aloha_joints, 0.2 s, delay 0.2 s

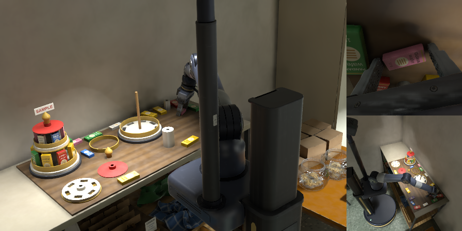R joints 29 82 25 16 65 -65, 704 -288 25, 25 15 -96, -50 86 0, 74. Torso joints 588. Base. Camera -880 810 890, 76 -50 -42, -57 -82 -6
[0.500, 1.423, 0.443, 0.280, 1.133, -1.127, 0.67, 0.588, 0.000, 0.000, 0.000]

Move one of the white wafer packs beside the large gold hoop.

[0.499, 1.407, 0.450, 0.278, 1.140, -1.123, 0.67, 0.588, 0.000, 0.000, 0.000]
